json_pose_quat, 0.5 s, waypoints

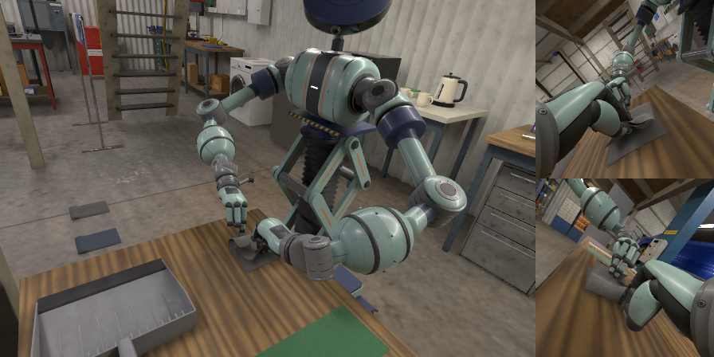R 503 203 863, 18 53 -83, 26 79 56, 0, tips 21 44 80, 17 48 125, 6 44 74, -10 40 66. L 489 291 884, 0 -50 -87, 0 87 -50, 0, tips 14 -37 126, 24 -49 125, 7 -51 126, -10 -43 55. Camera 849 758 1379, -53 -71 -46, -82 56 9
{"right": {"position": [0.503, 0.203, 0.863], "rotation": [0.047, 0.152, 0.944, 0.288], "gripper": 0.000, "thumb": [0.021, 0.044, 0.080], "index": [0.017, 0.048, 0.125], "middle": [0.006, 0.044, 0.074], "ring": [-0.010, 0.040, 0.066]}, "left": {"position": [0.489, 0.291, 0.884], "rotation": [0.002, 0.000, 0.966, -0.258], "gripper": 0.000, "thumb": [0.014, -0.037, 0.126], "index": [0.024, -0.049, 0.125], "middle": [0.007, -0.051, 0.126], "ring": [-0.010, -0.043, 0.055]}}

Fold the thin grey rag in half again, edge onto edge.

{"right": {"position": [0.503, 0.206, 0.863], "middle": [0.007, 0.044, 0.075]}, "left": {"position": [0.489, 0.295, 0.884], "thumb": [0.016, -0.057, 0.119], "index": [0.021, -0.041, 0.122], "middle": [0.006, -0.042, 0.122]}}
